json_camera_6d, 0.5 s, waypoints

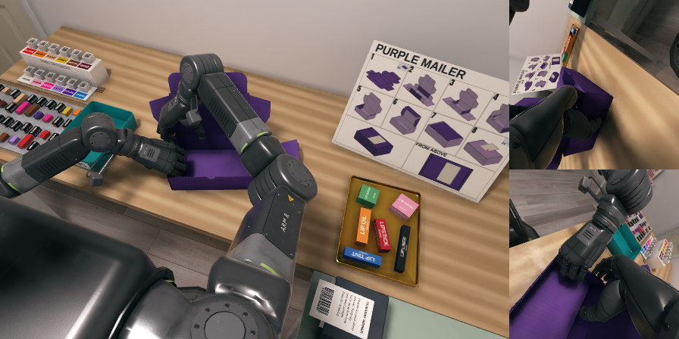R -179 -82 837, 17 51 84, -99 11 13, 68, tips 15 5 124, 21 88 125, 4 89 125, -12 89 122, -27 90 109. L -226 -1 877, 13 19 97, -94 -30 18, 3, tips 17 -43 122, 21 -63 125, 4 -58 124, -12 -56 121, -28 -61 110. Base. Camera 754, 2 -56 -83
{"right": {"position": [-0.179, -0.082, 0.837], "rotation": [0.024, 0.854, -0.520, -0.985, 0.108, 0.133], "gripper": 0.068, "thumb": [0.015, 0.005, 0.124], "index": [0.021, 0.088, 0.125], "middle": [0.004, 0.089, 0.125], "ring": [-0.012, 0.089, 0.122], "little": [-0.027, 0.090, 0.109]}, "left": {"position": [-0.226, -0.001, 0.877], "rotation": [-0.325, 0.936, -0.136, -0.937, -0.299, 0.180], "gripper": 0.003, "thumb": [0.017, -0.043, 0.122], "index": [0.021, -0.063, 0.125], "middle": [0.004, -0.058, 0.124], "ring": [-0.012, -0.056, 0.121], "little": [-0.028, -0.061, 0.110]}, "base": [0.000, 0.000, 0.000]}

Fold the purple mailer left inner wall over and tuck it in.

{"right": {"position": [-0.180, -0.077, 0.846], "rotation": [0.038, 0.854, -0.520, -0.984, 0.123, 0.129], "gripper": 0.068, "thumb": [0.015, 0.005, 0.124], "index": [0.021, 0.088, 0.125], "middle": [0.004, 0.089, 0.125], "ring": [-0.012, 0.089, 0.122], "little": [-0.027, 0.090, 0.109]}, "left": {"position": [-0.227, 0.001, 0.880], "rotation": [-0.332, 0.933, -0.137, -0.935, -0.307, 0.178], "gripper": 0.000, "thumb": [0.011, -0.062, 0.112], "index": [0.021, -0.045, 0.118], "middle": [0.004, -0.051, 0.120], "ring": [-0.012, -0.056, 0.121], "little": [-0.027, -0.061, 0.110]}, "base": [0.000, 0.000, 0.000]}
